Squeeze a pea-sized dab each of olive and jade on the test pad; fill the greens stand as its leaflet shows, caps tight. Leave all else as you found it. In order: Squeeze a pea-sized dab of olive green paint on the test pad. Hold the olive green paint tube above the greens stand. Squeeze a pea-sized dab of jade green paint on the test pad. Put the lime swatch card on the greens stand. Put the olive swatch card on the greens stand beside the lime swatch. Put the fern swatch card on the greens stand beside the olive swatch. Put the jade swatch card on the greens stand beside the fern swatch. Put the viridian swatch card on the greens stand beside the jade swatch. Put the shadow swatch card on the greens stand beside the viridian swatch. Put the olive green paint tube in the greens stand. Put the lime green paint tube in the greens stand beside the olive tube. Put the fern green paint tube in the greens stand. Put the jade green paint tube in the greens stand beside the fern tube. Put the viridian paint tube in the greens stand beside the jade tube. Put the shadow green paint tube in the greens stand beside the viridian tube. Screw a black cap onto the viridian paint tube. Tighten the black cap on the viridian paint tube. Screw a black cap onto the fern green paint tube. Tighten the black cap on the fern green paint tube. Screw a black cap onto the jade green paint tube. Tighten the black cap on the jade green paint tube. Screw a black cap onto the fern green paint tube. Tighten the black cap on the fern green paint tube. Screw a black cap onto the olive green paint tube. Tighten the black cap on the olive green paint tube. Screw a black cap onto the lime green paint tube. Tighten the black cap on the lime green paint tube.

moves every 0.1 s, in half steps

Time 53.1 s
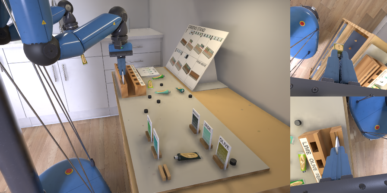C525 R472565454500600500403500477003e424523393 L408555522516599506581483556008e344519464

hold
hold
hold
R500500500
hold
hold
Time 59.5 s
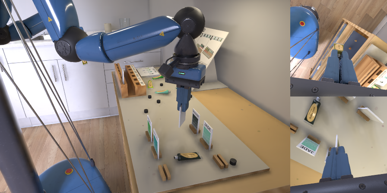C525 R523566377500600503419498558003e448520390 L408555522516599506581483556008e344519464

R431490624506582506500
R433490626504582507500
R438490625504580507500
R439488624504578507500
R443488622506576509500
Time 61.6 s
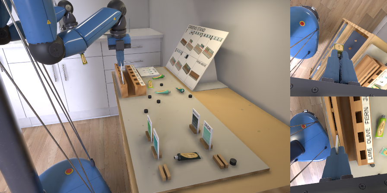C525 R470558467497599515597500522003e426523396 L408555522516599506581483556008e344519464

R500504500
R499510501
R499514501
R500516500
R500514497
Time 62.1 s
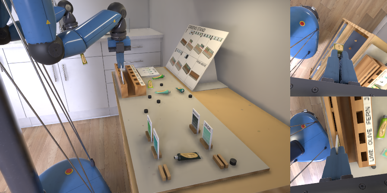C525 R469561467497599515597500523003e426523396 L408555522516599506581483556008e344519464

R501508496499500501500
R500504497493500499500
R500502503489500497500
R499504504483500497500
R499504507482500496500
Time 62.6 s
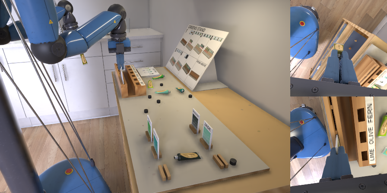C525 R469563467498600507597500523003e427523398 L408555522516599506581483556008e344519464

R499508507486500497500
R500510506493500499500
R499508501
R499506501
R500502500500500500500
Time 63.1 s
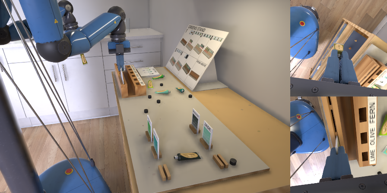C525 R469565468500600500597500523003e429523401 L408555522516599506581483556008e344519464

R500502500
hold
hold
R500500500
hold
hold
hold
R500500500500500500516
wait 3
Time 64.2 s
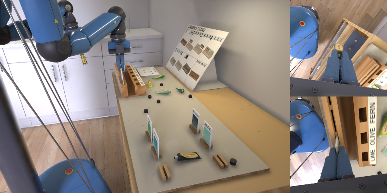C525 R469565468500600500597500523014e429523401 L408555522516599506581483556008e344519464

hold
hold
hold
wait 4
R501498501
hold
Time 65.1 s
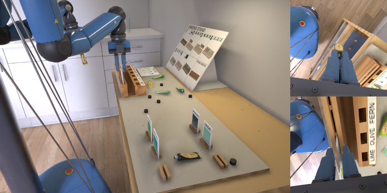C525 R469565469500600500597500523019e429523401 L408555522516599506581483556008e344519464

hold
R499492499
R500484497
R502472490504490496500
R506464477507478493505
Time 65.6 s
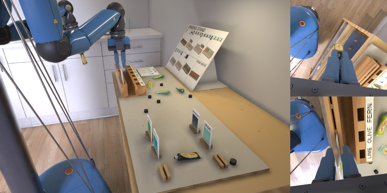C525 R470560467502600502596498528019e429523401 L408555522516599506581483556008e344519464

R513466456506458494500
R521474435501440496500
R525484420497426494500
R529492413496416493500
R529502410494412494500
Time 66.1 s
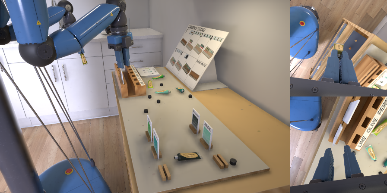C525 R476555447504600505559493580024e422523391 L408555522516599506581483556008e344519464

R528510411492414497500
R528516411492416500500
R529520413493416501503
R529522413493416501500
R529522413493418501500
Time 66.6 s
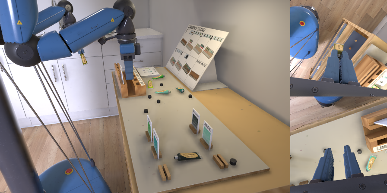C525 R484560423501600502484498599024e414522389 L408555522516599506581483556008e344519464

R528522411493418501500
R527522413496418501494
R528522414497418500500
R529520413499418499500
R528520411499418499504
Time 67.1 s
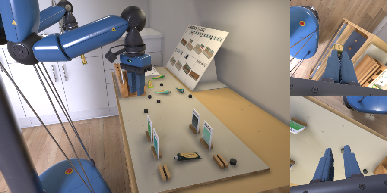C525 R491565400500600501419499559021e413522394 L408555522516599506581483556008e344519464

R529518413499418499500
R529516413497418500500
R529514413497418500500
R528512420499426499500
R521508438499444499500
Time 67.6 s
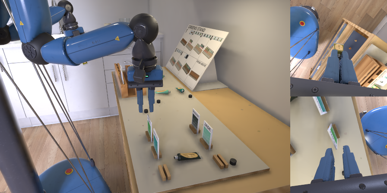C525 R498569377500600501400500490021e421523396 L408555522516599506581483556008e344519464

R512504461497464500500
R507502482497484500500
hold
hold
R501504499
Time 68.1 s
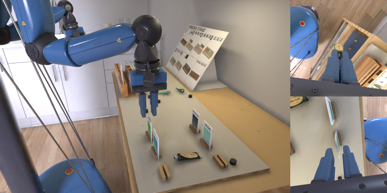C525 R500570374500600500402500479021e424523396 L408555522516599506581483556008e344519464

R503512497
R504522499
R504528499
R501528499
R500522500
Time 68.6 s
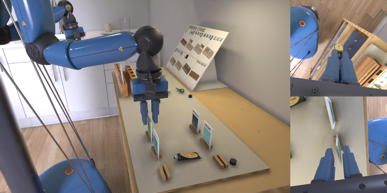C525 R500576373500600500402500479021e424523395 L408555522516599506581483556008e344519464

R499512501
R500504500
R500502500
R500500500
hold
R500498500500500500479
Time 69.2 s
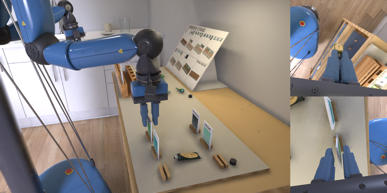C525 R500578373500600500402500479021e424523396 L408555522516599506581483556008e344519464

hold
R500500500
hold
hold
hold
hold
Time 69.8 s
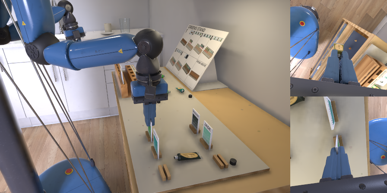C525 R500578373500600500402500479002e424523396 L408555522516599506581483556008e344519464

hold
R500492500
R500484503500502500507
R503476517500514500500
R505472534503530500500
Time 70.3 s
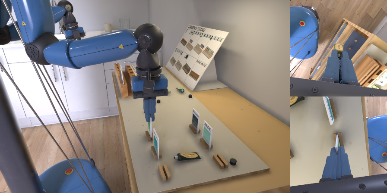C525 R500575375499600500401499484003e424523396 L408555522516599506581483556008e344519464

R508470559503552500500
R503472581504572501500
R496474593504580501500
R486476597504580504500
R478478600504580504500
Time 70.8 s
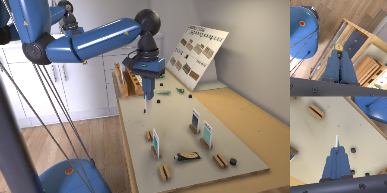C525 R500566399499600503415498552003e422523395 L408555522516599506581483556008e344519464

R470480601506580506500
R465482601506580506500
R463484603506580506500
R465484604506578506500
R466482606504578507500
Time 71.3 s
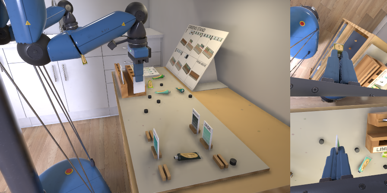C525 R490562427499600507474493596003e420523393 L408555522516599506581483556008e344519464

R468482607504578507500
R469482606504578507500
R470482607504580510500
R469482609504584510500
R466484608504586510500
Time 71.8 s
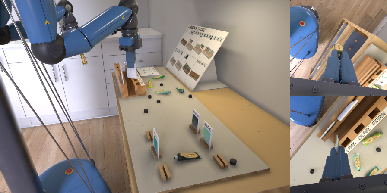C525 R482557457498599510549492587003e427523397 L408555522516599506581483556008e344519464

R458488603506586511500
R452494594504586513500
R448502579503580511500
R448508564503570511500
R460512545503552509500
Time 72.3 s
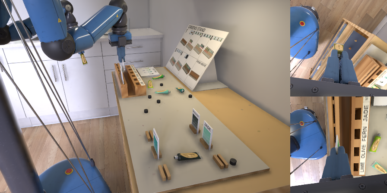C525 R469557478497599514595498533003e431523404 L408555522516599506581483556008e344519464

R476512527503534506500
R489510511501516504500
R497504503501506501500
hold
hold
